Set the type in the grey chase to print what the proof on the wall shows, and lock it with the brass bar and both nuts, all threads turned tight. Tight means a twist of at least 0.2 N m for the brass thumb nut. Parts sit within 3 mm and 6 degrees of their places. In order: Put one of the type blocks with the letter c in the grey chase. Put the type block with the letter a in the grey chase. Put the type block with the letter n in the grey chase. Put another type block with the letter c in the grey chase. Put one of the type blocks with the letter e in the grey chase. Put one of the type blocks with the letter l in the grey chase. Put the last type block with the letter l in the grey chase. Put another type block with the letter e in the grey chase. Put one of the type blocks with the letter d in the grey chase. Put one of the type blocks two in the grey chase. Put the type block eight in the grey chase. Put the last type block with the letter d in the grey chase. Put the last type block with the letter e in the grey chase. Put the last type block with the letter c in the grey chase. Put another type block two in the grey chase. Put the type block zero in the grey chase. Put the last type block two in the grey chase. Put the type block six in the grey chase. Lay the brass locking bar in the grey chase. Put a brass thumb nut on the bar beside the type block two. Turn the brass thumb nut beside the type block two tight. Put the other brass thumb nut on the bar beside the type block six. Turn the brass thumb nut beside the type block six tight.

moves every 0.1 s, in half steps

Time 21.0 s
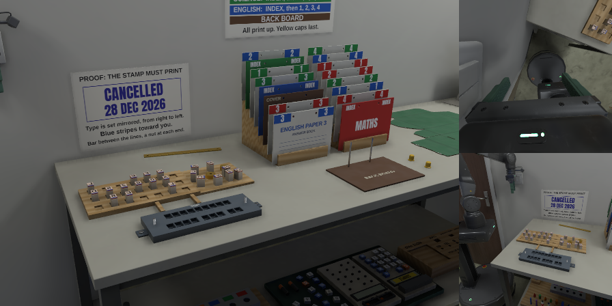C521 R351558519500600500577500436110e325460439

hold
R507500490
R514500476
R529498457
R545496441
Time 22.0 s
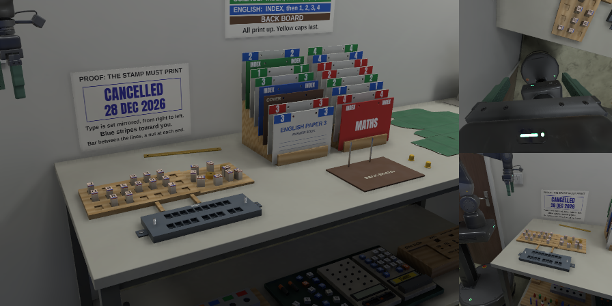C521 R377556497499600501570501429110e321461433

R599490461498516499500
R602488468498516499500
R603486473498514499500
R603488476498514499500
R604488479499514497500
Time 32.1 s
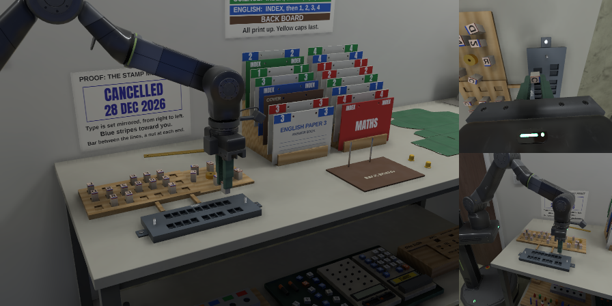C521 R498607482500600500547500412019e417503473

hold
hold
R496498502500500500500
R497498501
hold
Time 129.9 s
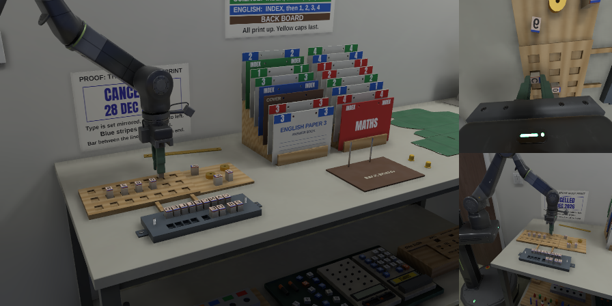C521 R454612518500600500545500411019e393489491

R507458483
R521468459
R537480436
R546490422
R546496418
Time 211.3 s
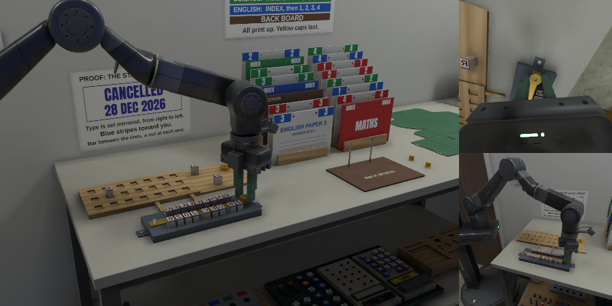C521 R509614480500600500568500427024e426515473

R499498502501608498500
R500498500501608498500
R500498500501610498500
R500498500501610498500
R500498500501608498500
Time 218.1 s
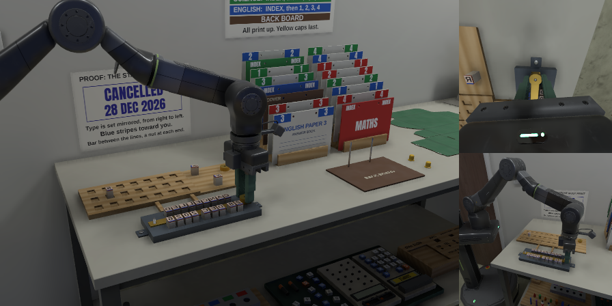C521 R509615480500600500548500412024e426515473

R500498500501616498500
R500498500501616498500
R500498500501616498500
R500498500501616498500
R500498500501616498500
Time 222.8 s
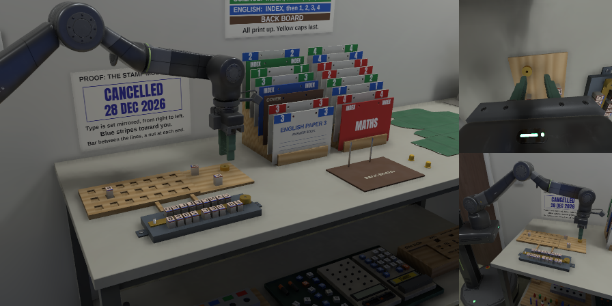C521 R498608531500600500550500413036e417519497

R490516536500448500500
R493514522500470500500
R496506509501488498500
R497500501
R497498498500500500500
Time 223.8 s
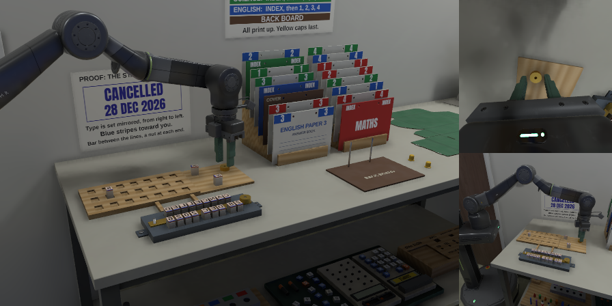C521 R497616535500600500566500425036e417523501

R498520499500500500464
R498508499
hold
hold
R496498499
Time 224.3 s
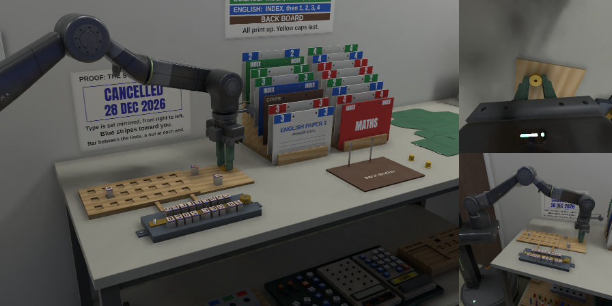C521 R497618535500600500566500425025e418525501

hold
R497496501
R498480499
R498464499
R496454495
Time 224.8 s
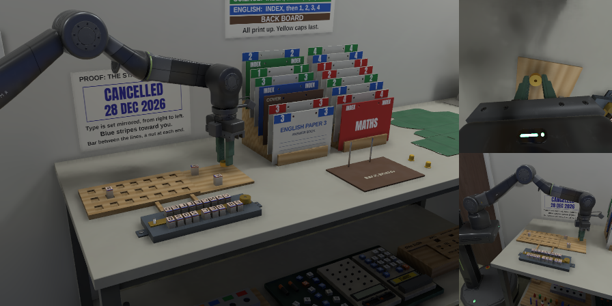C521 R497613535500600500566500425025e417523501

R491454489500496500500
R479464464500476500500
R468476437500452500500
R460486417500434500500
R456494409500426500500
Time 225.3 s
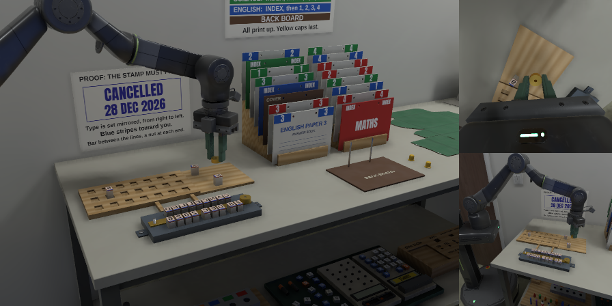C521 R491607520500600500589500455025e412509493

R453498410500422500500
R453498410500420500500
R456498409498420499500
R456498409497420501500
R454498408497420501500
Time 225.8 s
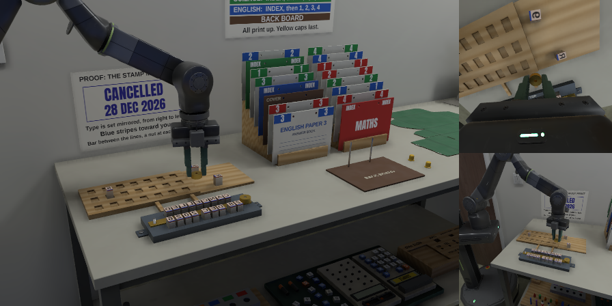C521 R479607496500600500596500527025e406494480

R454496408500420500500
R454496408500420500500
R454498411500420500500
R454500411500420500500
R454500411498420499500
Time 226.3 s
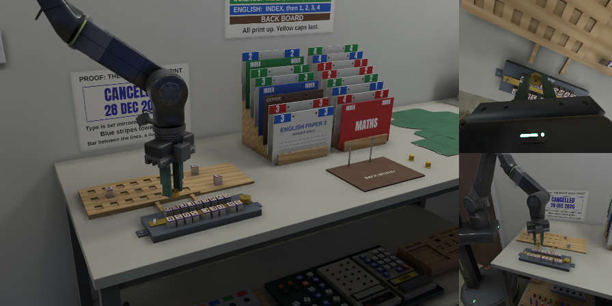C521 R469607473500600501559499581025e401485468

R458502416498420499500
R464504429499424502500
R473510450499440502500
R483514469500458500500
R491510484498478499500
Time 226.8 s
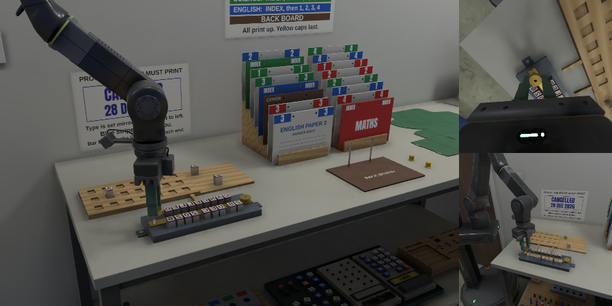C521 R461610456500600500501500600025e399482460

R496502495
hold
hold
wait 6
R496500499
R494504498
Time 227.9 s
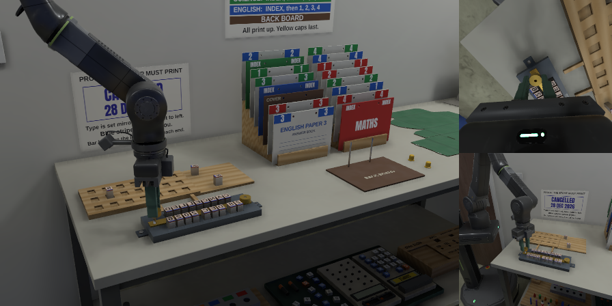C521 R460610456500600500500500600025e399482460

R494506498
R496508499503500499500
R497508501
R497508501500500500500
R497506501
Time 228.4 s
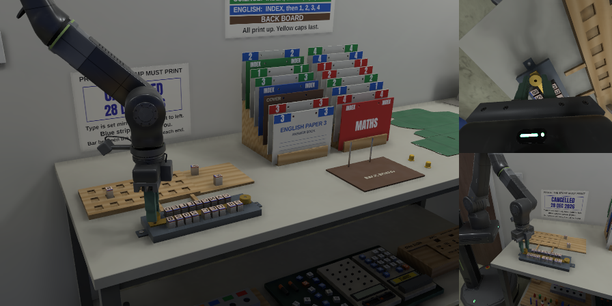C521 R460613456500600501500499600025e400483460

R497506501
R498504499
R498502499
R498502499
hold
hold
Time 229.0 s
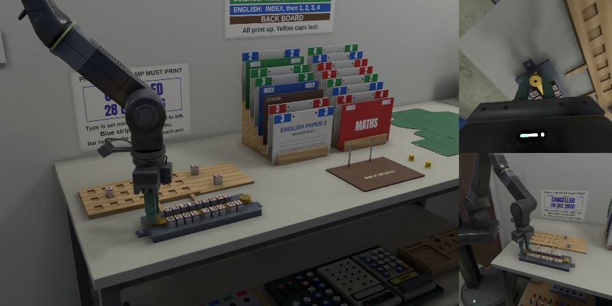C521 R460614456500600500500500600024e401484460

R500500500500538500500
R502500501500578500500
R503498499500602500500
R503498499500612500500
R501500498500618500500
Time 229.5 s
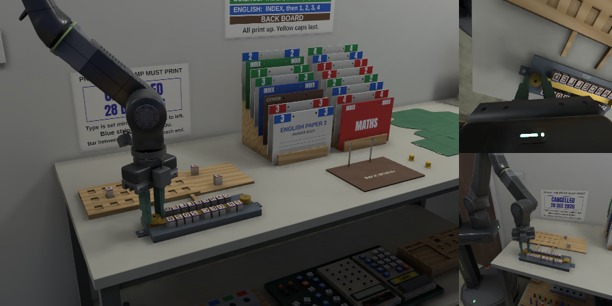C521 R460614456500600501571500571024e401484460

R501500498500618500500
R499498497500618500500
R499498497500620500500
R499498497500620500500
R498498496499618502500
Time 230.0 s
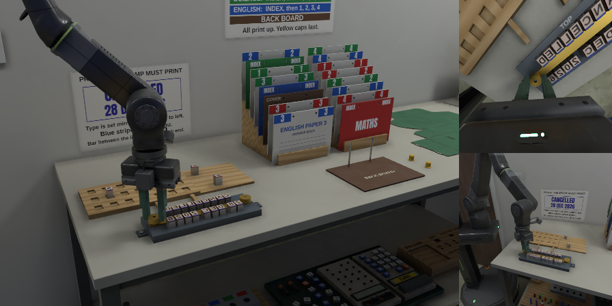C521 R461614457501600501595500469024e401484460

R498500496499618502500
R495500497500618500500
R495500497500618500500
R495500497499618502500
R494500498501618503500
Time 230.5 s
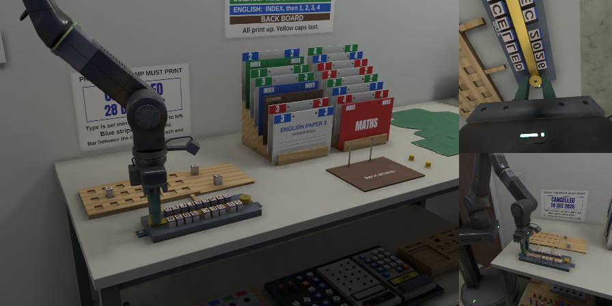C521 R461614456501600500518500402024e401484460

R494498498502618501500
R493498500502620501500
R494500501502620501500
R494500501502618501500
R493500503502618501500
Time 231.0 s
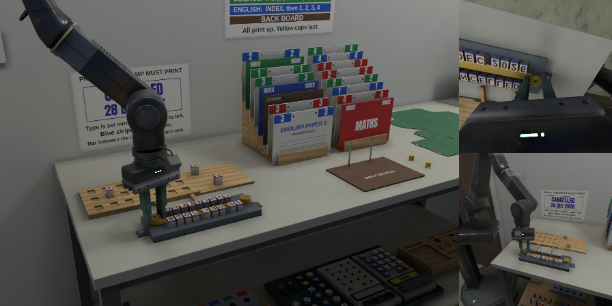C521 R461614456501600500421501439024e401484460

R495498504502618501500
R495498504502618501500
R497498505503618499500
R497498505503620499500
R499500504503620499500
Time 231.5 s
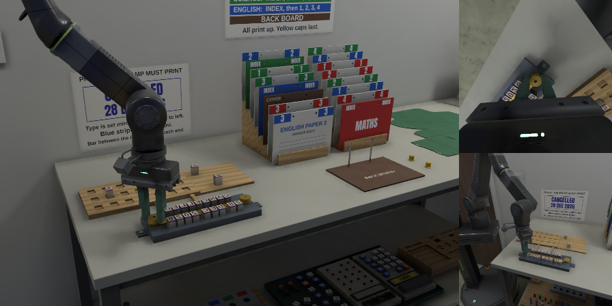C521 R460614455500600500409500542024e401484460

R499500504503616499500
R499498504501604498500
R501498503501588498500
R502498504501552498500
R502498504501520498500
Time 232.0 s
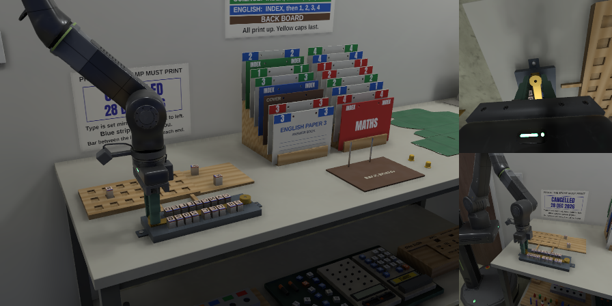C521 R460614456500600500460500592024e401484460

hold
hold
R499498502500500500500
hold
hold
hold
R497498501
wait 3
R497498501500500500510
R497498501500500500507
hold
hold
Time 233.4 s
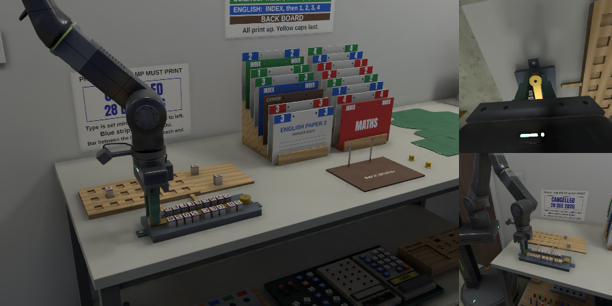C521 R460614456500600500461500592024e401484460

hold
hold
hold
R500494500501476498500
R502488501501438498500
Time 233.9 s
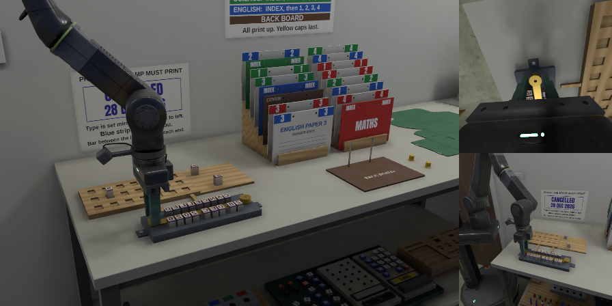C521 R460614456500600500455500589031e401483460

R502488501501410498500
R499494502500396500500
R497498501500392500500
R497500501500392500500
R498498499500392500500
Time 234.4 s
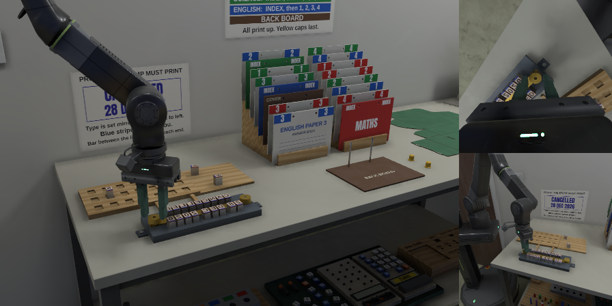C521 R460612456500600501404500527031e400483460

R498498499500390500500
R497498501500390500500
R497498501501392498500
R497498501501392498500
R497498498498390499500
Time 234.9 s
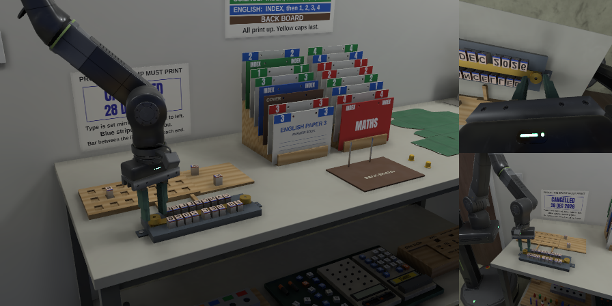C521 R460612456500600501433501426031e400483460

R498500499498390499500
R497500501500390500500
R497498501500392500500
R497498501500392500500
R497498501500390500500
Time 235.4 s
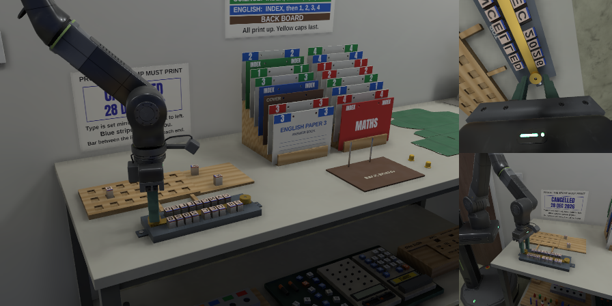C521 R460612456500600501528500404031e400483460

R498498499500390500500
R498498499500392500500
R497498501499392497500
R497498501499390497500
R497498501500390500500
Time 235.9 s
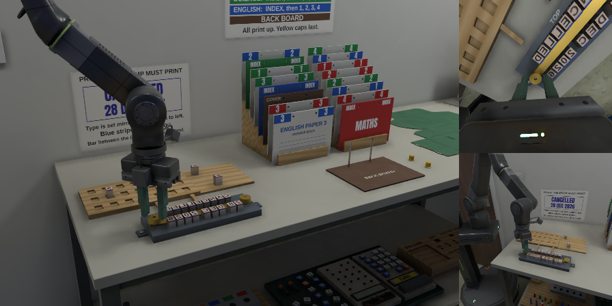C521 R460612456501600500596499474031e400483460

R498500499500392500500
R498500499500392500500
R497498501500390500500
R497498501500390500500
R497502501501400498500
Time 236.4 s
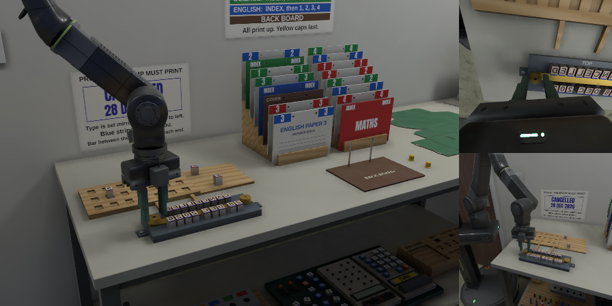C521 R460613456500600500573500568031e401483460

R497508501501414498469
R497508501498442499500
R498504499498474499500
hold
hold
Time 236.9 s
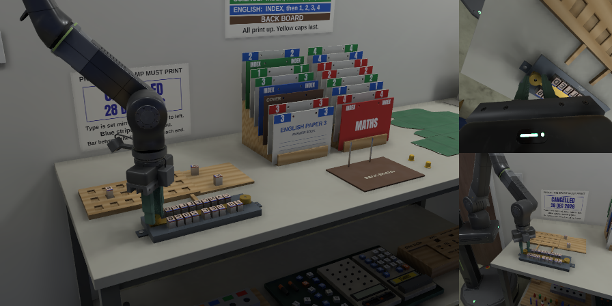C521 R460614456500600500537500593024e401484460

R497498501
hold
R497498501500524500500
R497498501500562500500
R497498501500592500500
R497498501501610498500
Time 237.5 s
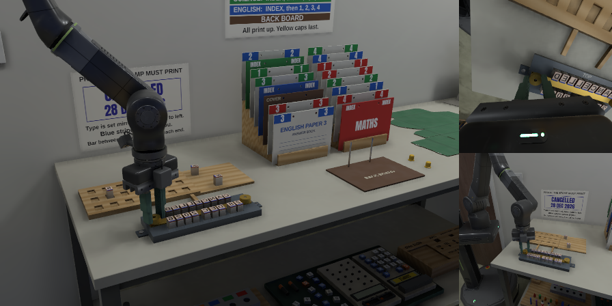C521 R460614456500600500570500571024e401484460

R497498501501616498500
R497498501502618501500
R497498501502618501500
R497498501500618500500
R497498501500618500500
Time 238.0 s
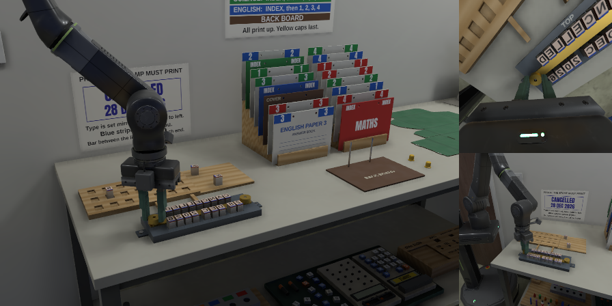C521 R460614456500600500596500471024e401484460

R499498502500618500500
R499498502500620500500
R499498502500620500500
R499498502500618500500
R499498502501618498500
